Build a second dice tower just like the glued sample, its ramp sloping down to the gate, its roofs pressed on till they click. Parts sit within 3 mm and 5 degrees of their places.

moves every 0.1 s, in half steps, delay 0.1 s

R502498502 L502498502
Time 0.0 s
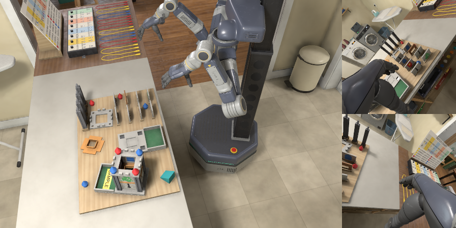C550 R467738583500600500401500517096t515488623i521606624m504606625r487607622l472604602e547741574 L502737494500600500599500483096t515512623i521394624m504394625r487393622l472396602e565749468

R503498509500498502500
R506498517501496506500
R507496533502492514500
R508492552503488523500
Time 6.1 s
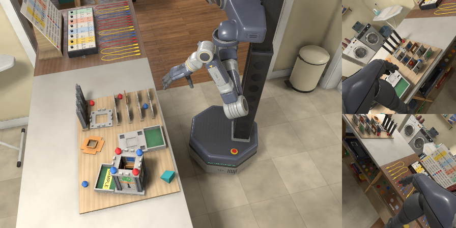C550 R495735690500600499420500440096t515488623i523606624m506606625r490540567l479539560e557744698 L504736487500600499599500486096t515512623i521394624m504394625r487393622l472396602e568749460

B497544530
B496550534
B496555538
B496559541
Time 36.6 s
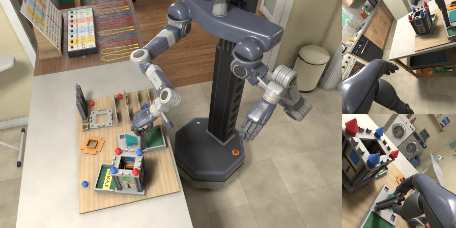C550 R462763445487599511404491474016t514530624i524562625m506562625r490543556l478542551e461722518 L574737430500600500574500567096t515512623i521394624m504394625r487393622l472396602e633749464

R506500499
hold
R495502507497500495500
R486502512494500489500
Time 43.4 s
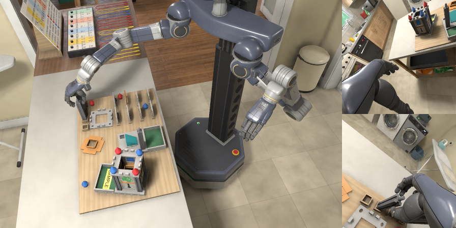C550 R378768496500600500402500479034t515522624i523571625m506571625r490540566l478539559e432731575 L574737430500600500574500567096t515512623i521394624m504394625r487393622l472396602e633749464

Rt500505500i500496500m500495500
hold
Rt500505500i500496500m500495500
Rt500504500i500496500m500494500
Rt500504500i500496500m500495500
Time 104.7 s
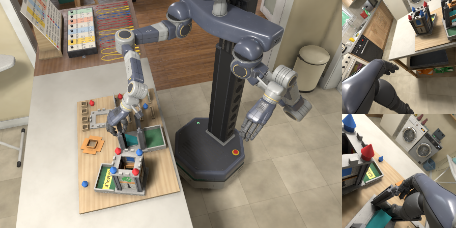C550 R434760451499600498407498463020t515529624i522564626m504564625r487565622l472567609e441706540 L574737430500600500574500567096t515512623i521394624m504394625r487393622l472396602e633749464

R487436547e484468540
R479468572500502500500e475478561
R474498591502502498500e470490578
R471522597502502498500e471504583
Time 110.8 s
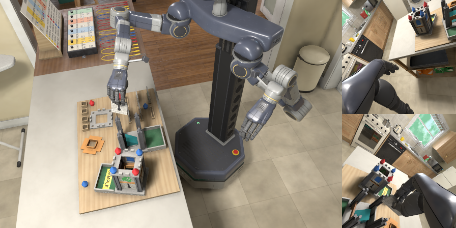C550 R443731462493596473497473404001t516537625i521554626m504553624r487549622l473549610e431703577 L574737430500600500574500567096t515512623i521394624m504394625r487393622l472396602e633749464

R520476473490464502500
R520488473490464502500
R520504475492466501500
R515524478492470499500
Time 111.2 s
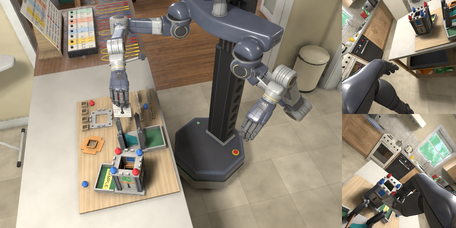C550 R448729455500594466523467409001t516537625i521554626m504553624r487549622l473549610e431712570 L574737430500600500574500567096t515512623i521394624m504394625r487393622l472396602e633749464

R513542482494476499500t500514495e503552480
R508552489496486501500e503544490
R505552497498492502500e503534496
R504540503
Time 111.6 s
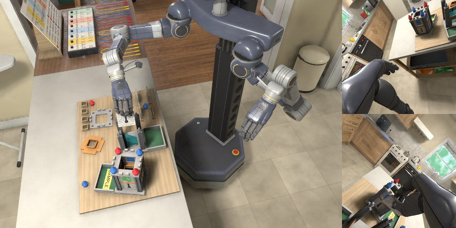C550 R450740452504593463535464413001t516537625i521554626m504553624r487549622l473549610e432722567 L574737430500600500574500567096t515512623i521394624m504394625r487393622l472396602e633750464

R502522502
R500510502
hold
hold
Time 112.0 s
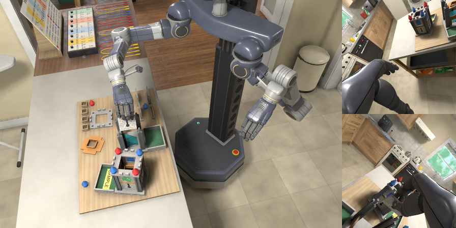C550 R450743452504593463535464414001t516537625i521554626m504553624r487549622l473549610e432724567 L574737430500600500574500567096t515512623i521394624m504394625r487393622l472396602e633749464

R501498504
hold
R499500504
R500510502498498500500
R500522500498496500500
R500522500t499514496r501496498
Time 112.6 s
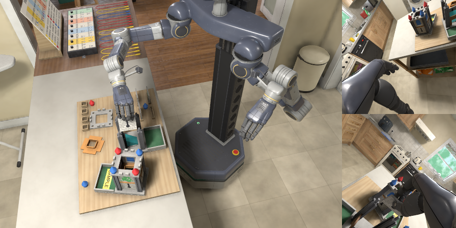C550 R450746452505592462536463414001t516537625i521554626m504553624r487549622l473549610e432727567 L574737430500600500574500567096t515512623i521394624m504394625r487393622l472396602e633749464

R502518502500498500500
R501512506500494500500
R499508506500492500500
R501504508
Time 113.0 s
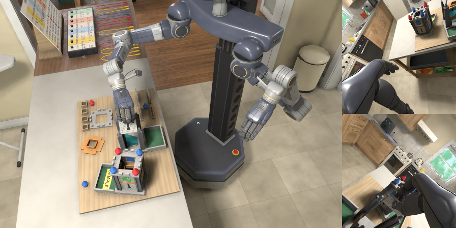C550 R450749452507593463540463416001t515537625i521554626m504553624r487549622l473549610e433730567 L574737430500600500574500567096t515512623i521394624m504394625r487393622l472396602e633749464

R503502509
R503502505504504501500
R504502499508508501500
R503500490518506501500
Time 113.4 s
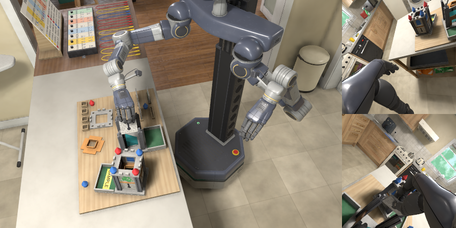C550 R450750453505594465537466414001t515537625i521554626m504553624r487549622l473549610e432728567 L574737430500600500574500567096t515512623i521394624m504394625r487393622l472396602e633749464

R503498482526502502500e503448452
R501496478530500504500e509444441
R503498480530500504500e514450435
R505498482530500504500e520458432
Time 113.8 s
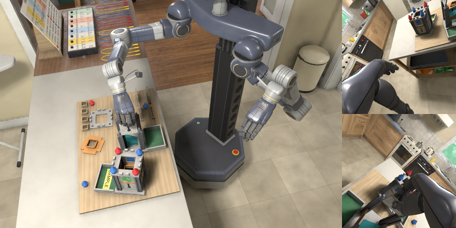C550 R451750448503599489537489408001t515537625i521554626m504553624r487549622l473549610e434717555 L574737430500600500574500567096t515512623i521394624m504394625r487393622l472396602e633750464

R504498484527500506500e524460435
R503498492516500504500
hold
hold
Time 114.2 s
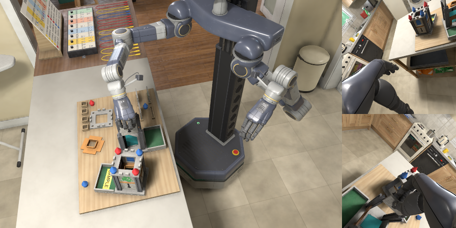C550 R451750447501600499537499407001t515537625i521554626m504553624r487549622l473549610e437712546 L574737430500600500574500567096t515512623i521394624m504394625r487393622l472396602e632750465

R497498504
hold
hold
R502510502
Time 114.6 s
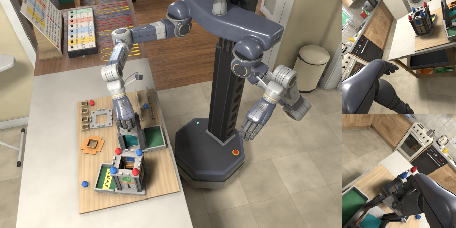C550 R451750447501600499537499407001t515537625i521554626m504553624r487549622l473549610e437712546 L574737430500600500574500567096t515512623i521394624m504394625r487393622l472396602e632749465

R502522502502500500500
R499540504
R499554504
R500560502500500500500
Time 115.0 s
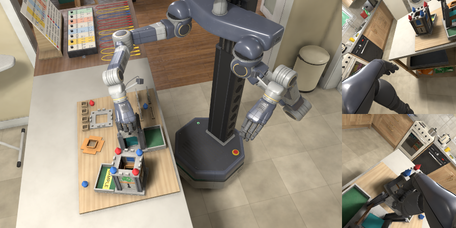C550 R451759447501600500537500407001t515537625i521554626m504553624r487549622l473549610e437717546 L574737430500600500574500567096t515512623i521394624m504394625r487393622l472396602e632749465

R502562502502500500500e503524494
R502562502
R499560504
R499554504500498500500t499515494m500500501
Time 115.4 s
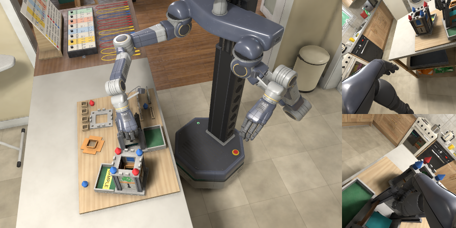C550 R451773447501600502538501407001t515537625i521554626m504553624r487549622l473549610e438723546 L574737430500600500574500567096t515512623i521394624m504394625r487393622l472396602e633749465

R500546502
R502534502
R501522504
R500514502t499514495m500499498
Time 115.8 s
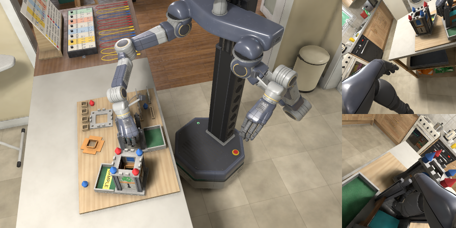C550 R451781447501600502538501408002t515537624i521554626m504553625r487549622l473549610e439728546 L574737430500600500574500567096t515512623i521394624m504394625r487393622l472396602e633749465

R500510502502500500500t499511497i499492498m500499499r501497498
R502506502t500504499i500497499r500499500
Rt500499500i500501500m500501501r500501500l500501500
Rt500498500i500503500m500503501r500502500l500503500
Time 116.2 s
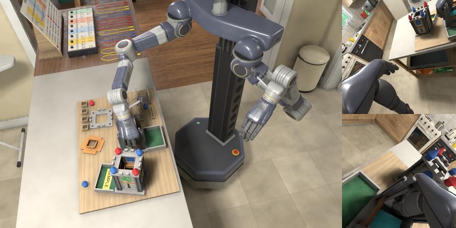C550 R451782446501600503538502408004t515534625i521553626m504553625r487549622l473550610e439729545 L574737430500600500574500567096t515512623i521394624m504394625r487393622l472396602e633749465

Rt500498499i500505500m500504501r500504500l500504500
Rt500497499i500508500m500505500r500505500l500505500
Rt500495499i500512499m500507500r500510500l500510500
Rt500497500i500512499
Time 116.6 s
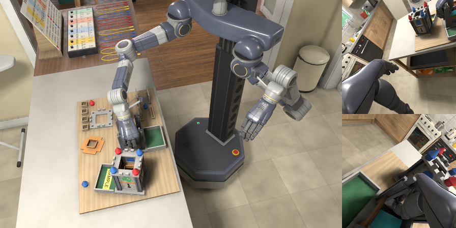C550 R451783447500600503538502408013t515531624i521559626m504559625r487555622l473556610e439729545 L574737430500600500574500567096t515512623i521394624m504394625r487393622l472396602e633749465

Rt499500500i500504499r500508500
Rt500502501i500499500l500505500
Rt500501500i500497500
Rt500501500i500498500
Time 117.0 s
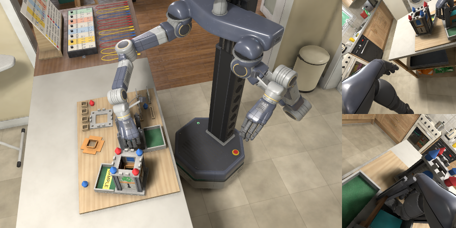C550 R451783447501600503538502408017t515531625i521563626m504563626r487563622l473564610e439729545 L574737430500600500574500567096t515512623i521394624m504394625r487393622l472396602e633749465

hold
hold
R499486504t500498500i500502500m500502500r500502500l500502500e498486502
R499468504
R500440502
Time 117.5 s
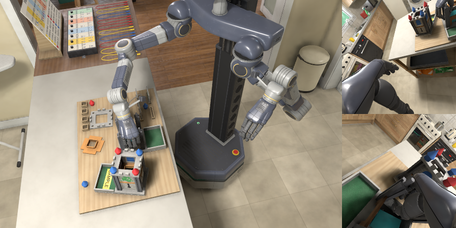C550 R451779447500600503538502408019t515530624i521564626m504564626r487565622l473566610e439726546 L574737430500600500574500567096t515512623i521394624m504394625r487393622l472396602e632749465

R502418502
R501402506500502500500e494446499
R500398512500504500500
R498412526500514500500
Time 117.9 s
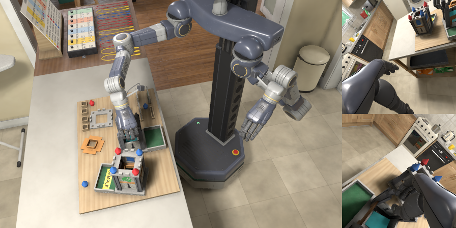C550 R451759447500600503537502407020t515529624i521565626m504564626r487565622l473567610e437716546 L574737430500600500574500567096t515512623i521394624m504394625r487393622l472396602e633749465

R498432542500524500500
R496458556498530500500e479466560
R496478564498534500500e481466570
R498496568500536500500
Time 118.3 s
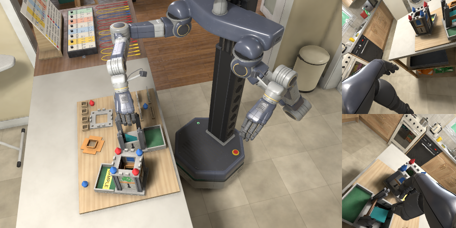C550 R450749460500600501512501401020t515529624i521565626m504564626r487565622l473567610e433708559 L574737430500600500574500567096t515512623i521394624m504394625r487393622l472396602e633749465

R498504566500536500500
R496508564500536500500
R496516566500538500500
R496520566500538498500
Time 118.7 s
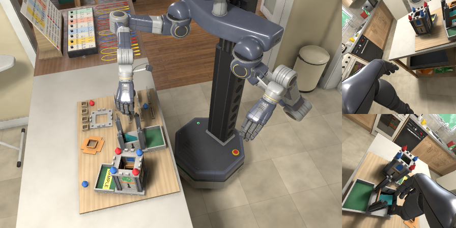C550 R449751472500600501487501401020t515529624i521565626m504564626r487565622l473567610e432703574 L574737430500600500574500567096t515512623i521394624m504394625r487393622l472396602e633749464

R498522566500536498500e502478553
R498524566500536500500
R498526566500536500500
R496528566500538500500e502520541
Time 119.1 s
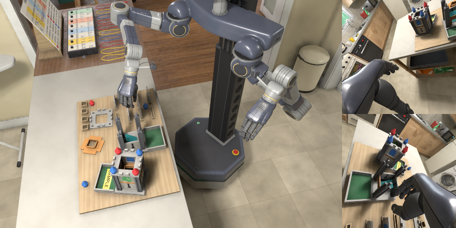C550 R448758489501600500457501410020t515529624i521565626m504564626r487565622l473567610e432699586 L574737430500600500574500567096t515512623i521394624m504394625r487393622l472396602e632750465

R496528564500538500500e501530536
R496530564500536500500
R496530566502536500500
R498530566502538500500
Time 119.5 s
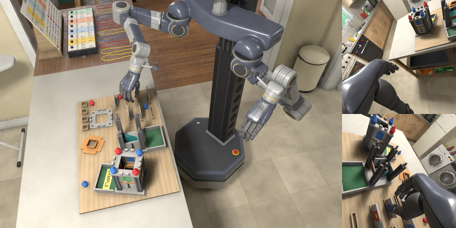C550 R447764503501600500433500425020t515529624i521565626m504564626r487565622l473567610e433704594 L574737430500600500574500567096t515512623i521394624m504394625r487393622l472396602e632749464

R498530564500538500500
R498532564500536500500
R496534566502536500500e507510521
R497534562502534500500
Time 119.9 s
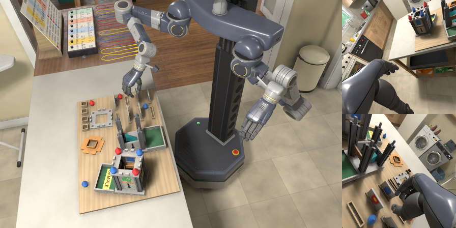C550 R447771515501600500417500444020t515529624i521565626m504564626r487565622l473567610e434707601 L574737430500600500574500567096t515512623i521394624m504394625r487393622l472396602e632749464

R498532556500532502500
R499530546500526502500
R501528536502520500500
R500524524502514500500
